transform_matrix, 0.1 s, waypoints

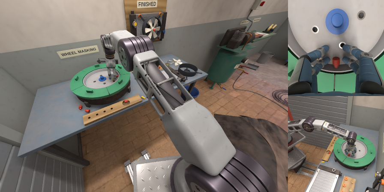R 985 362 104, -3 12 -99, 99 16 -1, 34, tips 18 -25 147, 18 25 147, -18 25 146, -18 -25 147. Base. Camera 303 181 551, 69 -8 -72, -11 -99 0
matrix: -0.156 0.987 -0.028 0.985 0.980 0.159 0.123 0.362 0.126 -0.008 -0.992 0.104; gripper: 0.034; thumb: 0.018 -0.025 0.147; index: 0.018 0.025 0.147; middle: -0.018 0.025 0.146; ring: -0.018 -0.025 0.147
base: 0.000 0.000 0.000

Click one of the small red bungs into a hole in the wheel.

matrix: -0.142 0.989 -0.029 0.986 0.981 0.145 0.127 0.362 0.130 -0.010 -0.991 0.101; gripper: 0.035; thumb: 0.018 -0.026 0.147; middle: -0.018 0.023 0.147; ring: -0.018 -0.022 0.147
